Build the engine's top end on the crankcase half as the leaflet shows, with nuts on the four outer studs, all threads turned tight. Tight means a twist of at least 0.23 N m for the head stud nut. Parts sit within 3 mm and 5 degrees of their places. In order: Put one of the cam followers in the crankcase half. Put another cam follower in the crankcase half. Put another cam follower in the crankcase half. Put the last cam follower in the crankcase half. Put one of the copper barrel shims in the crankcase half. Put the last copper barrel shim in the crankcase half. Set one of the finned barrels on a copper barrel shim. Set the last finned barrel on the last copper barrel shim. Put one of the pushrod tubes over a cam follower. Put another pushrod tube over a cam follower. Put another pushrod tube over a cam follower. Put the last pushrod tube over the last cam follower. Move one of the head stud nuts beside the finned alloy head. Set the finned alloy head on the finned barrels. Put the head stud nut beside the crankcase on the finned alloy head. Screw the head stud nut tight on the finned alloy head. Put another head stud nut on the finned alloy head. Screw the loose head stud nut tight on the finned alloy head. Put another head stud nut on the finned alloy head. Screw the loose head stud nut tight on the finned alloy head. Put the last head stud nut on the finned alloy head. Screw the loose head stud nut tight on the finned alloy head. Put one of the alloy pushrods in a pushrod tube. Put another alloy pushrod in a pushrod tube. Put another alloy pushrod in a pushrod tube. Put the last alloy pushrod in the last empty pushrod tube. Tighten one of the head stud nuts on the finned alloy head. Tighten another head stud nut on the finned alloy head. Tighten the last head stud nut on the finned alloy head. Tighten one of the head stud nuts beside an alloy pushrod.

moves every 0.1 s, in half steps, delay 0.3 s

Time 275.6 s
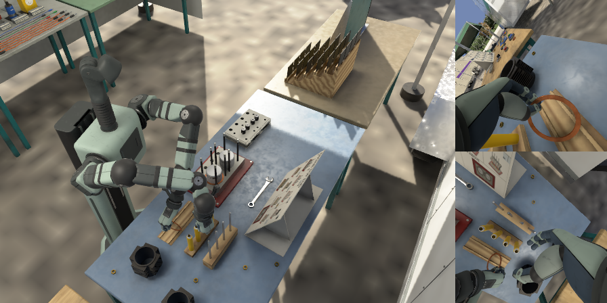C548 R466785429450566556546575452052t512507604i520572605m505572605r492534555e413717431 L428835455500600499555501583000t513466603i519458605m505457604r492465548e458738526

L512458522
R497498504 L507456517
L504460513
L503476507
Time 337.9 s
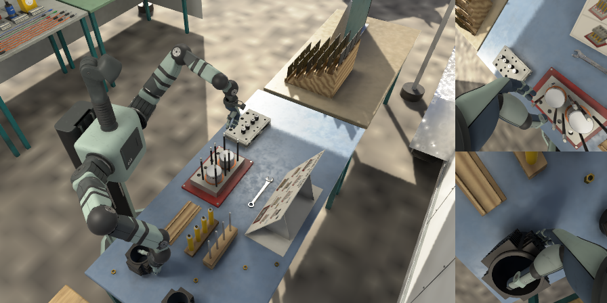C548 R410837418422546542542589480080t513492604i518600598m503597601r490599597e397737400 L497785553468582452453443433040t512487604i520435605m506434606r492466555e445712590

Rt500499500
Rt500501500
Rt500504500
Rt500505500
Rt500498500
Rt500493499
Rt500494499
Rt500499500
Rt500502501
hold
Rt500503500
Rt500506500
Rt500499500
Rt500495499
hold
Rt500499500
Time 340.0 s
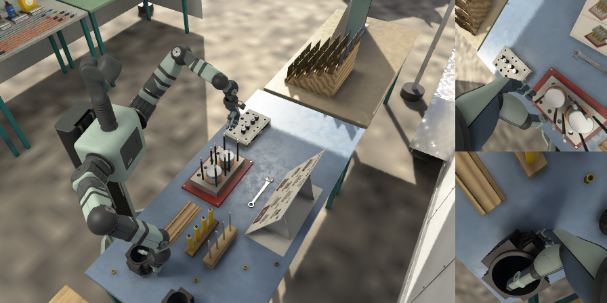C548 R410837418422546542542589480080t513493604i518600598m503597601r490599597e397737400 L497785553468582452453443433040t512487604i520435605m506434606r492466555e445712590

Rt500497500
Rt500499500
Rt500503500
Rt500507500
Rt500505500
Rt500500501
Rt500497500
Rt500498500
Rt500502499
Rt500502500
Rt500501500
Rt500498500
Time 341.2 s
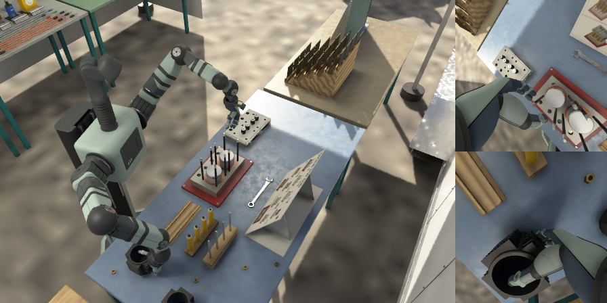C548 R410837418422546542542589480080t513496604i518600598m503597601r490599597e397737400 L497785553468582452453443433040t512487604i520435605m506434606r492466555e445712590

hold
Rt500499500
Rt500491497i500495502r500499500
Rt500501500i500490504m500495501r500498501
Rt500515502i499484506m500492502r500496501
Rt501527502i499480506m500490502r500496502
Rt501523501m500491502r500496501
Rt501514499i499484504r500498501
Ri499486503r500498501
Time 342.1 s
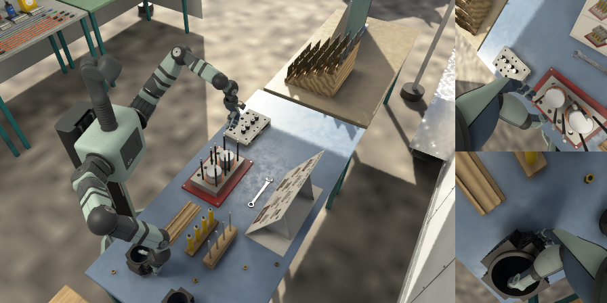C548 R411838418422546542542589480080t513501605i518596600m503594602r490596598e397737400 L497785553468582452454443433040t512487604i520435605m506434606r492466555e445712590

Rt500504500m500495501
Rt500510501i499478506m500486503
Rt500512501i499475507m500485503r500498501
Rt501513499m500486502
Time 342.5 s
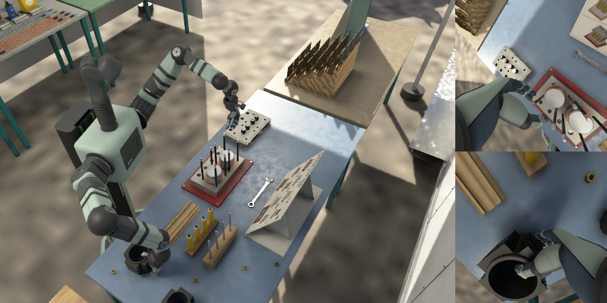C548 R410838418422546542542589480061t513517605i518591602m503590603r490593600e397737400 L497785553468582452453443433040t512487604i520435605m506434606r492466555e445712590

Rt501515498
Ri499475506m500488501
hold
R500490502
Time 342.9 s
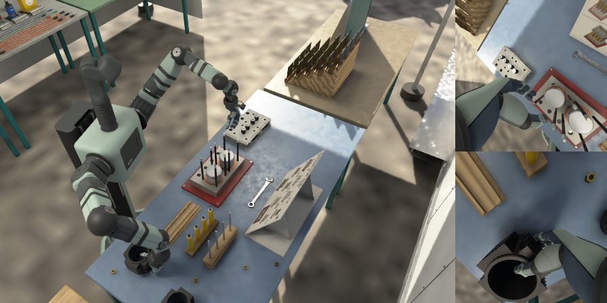C548 R410838418422547542542588480063t513515607i518592603m503589605r490592600e396737400 L497785553468582452453443433040t512487604i520435605m506434606r492466555e445712590

R500484502t501508500i499480505m500490501
R500480502t500500501i500484505m500492501r500500501
R500478502t500496500i500486504m500493500r500501500
R500478500t500501500i499485504
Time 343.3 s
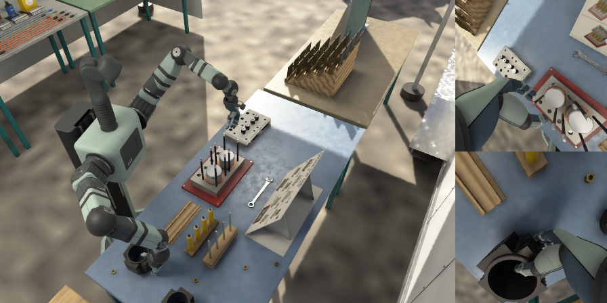C548 R410837418423547542542588480063t513515606i518593603m503590605r490592600e396737400 L497785553468582453453443432040t512487604i520435605m506434606r492466555e445712590

R502480500t501517499i499482505m500492500r500497501
R502486500t502527498i499482504m500492501r500496501
hold
hold
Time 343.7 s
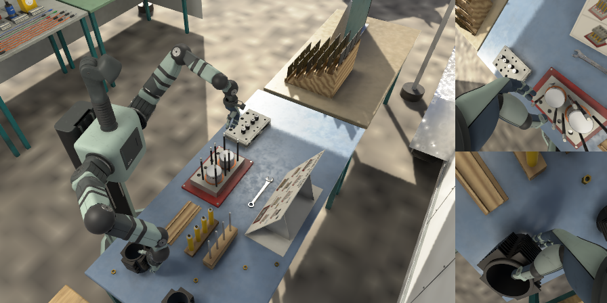C548 R410834418422546542542589480070t512506606i518589604m503588605r490593600e395734400 L497785553468582452453443433040t512487604i520435605m506434606r492466555e445712590

R500494500t502522498i499479505m501488501r500497501
hold
R500498502
R500506502
R498514502
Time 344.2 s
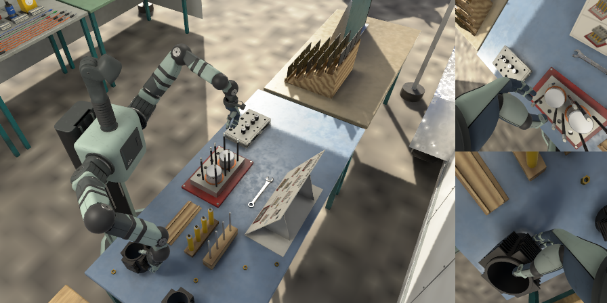C548 R410833418422546542541589480068t513510607i518591603m503591605r490592601e395734400 L497785553468582452453443433040t512487604i520435605m506434606r492466555e445712590

R495518503
R493516505t500523497i499481504m500490500r500492502
hold
Rt502527491i500475499m500476498r500495501
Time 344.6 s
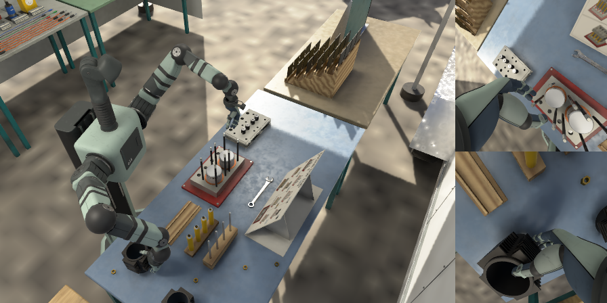C548 R411835418422546542541589480067t514509607i518589604m503589606r490590601e397736400 L497785553468582452454443433040t512487604i520435605m506434606r492466555e445712590

Rt501519494i500477498m500480499r500499500
Rt501512496i500481498m500483499
R489504502503500507500t500510497i500487499m500489500
Rt500505500i500493501m500492500r500501500
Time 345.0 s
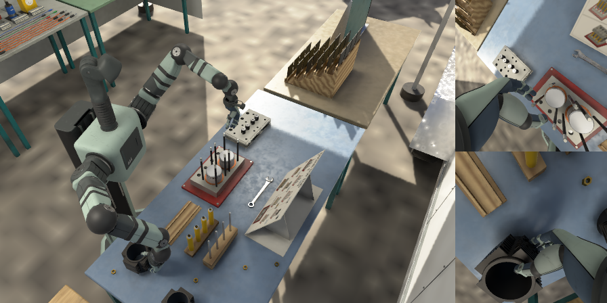C548 R411837418423548542543588479052t513515606i517579607m504582605r490583603e396736400 L497785553468582452453443433040t512487604i520435605m506434606r492466555e445712590

Rt499494501i500500501m500497501r500502500
Rt500486501i500510500m500506501r500505499
Rt500483499i500512498m500509500r500506499
Rt500483498m500510500
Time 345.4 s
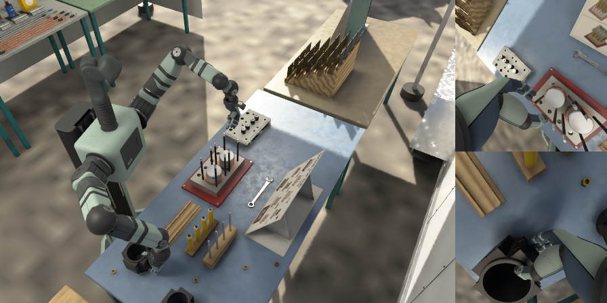C548 R411837418423549541544587479053t513512605i517576606m504579605r490584603e396736400 L497785553468582452453443433040t512487604i520435605m506434606r492466555e445712590

Rt500488498i500504499
Ri500503499m500503500
Ri500503499
R496500501498498498500
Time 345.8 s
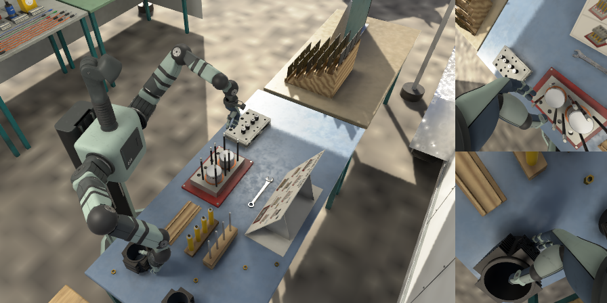C548 R411837418422546542542589480080t513493604i518586605m504589605r490589602e397737400 L497785553468582452453443433040t512487604i520435605m506434606r492466555e445712590

R495502505495496491500
R495504507494496489500
R495502507494496489500i500499500m500499500
R493502505495498491500
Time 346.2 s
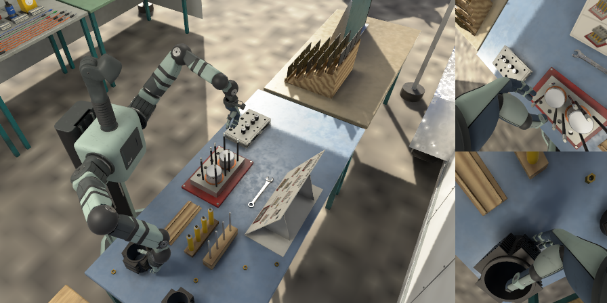C548 R410837418422548541543588480080t513489603i518590604m504591605r490590602e396736400 L497785553468582452453443433040t512487604i520435605m506434606r492466555e445712590

R491504505
R489504506i500499501
R489504504i500497501
R489502504i500497501
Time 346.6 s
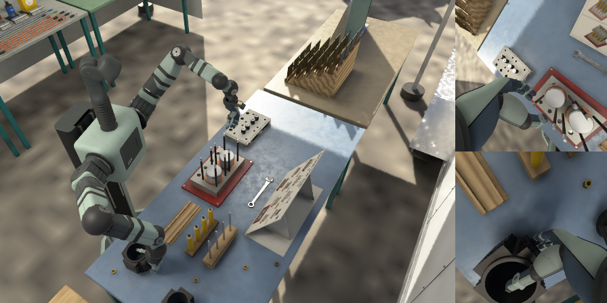C548 R409839419425555537550584477080t513489603i518589604m504590605r490590602e393735399 L497785553468582452453443433040t512487604i520435605m506434606r492466555e445712590

R489498504i500498501
R491494505
hold
Ri500494502
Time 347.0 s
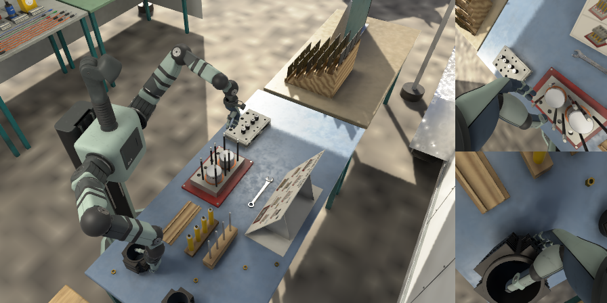C548 R408839420425555537550584477080t513489603i518590604m504590605r490590602e392736398 L497785553468582452453443433040t512487604i520435605m506434606r492466555e445712590

hold
Ri500493502
Ri500492502
R495496503i500491503
R495494503t500508501
R495494503500498500500t500511501i500493502
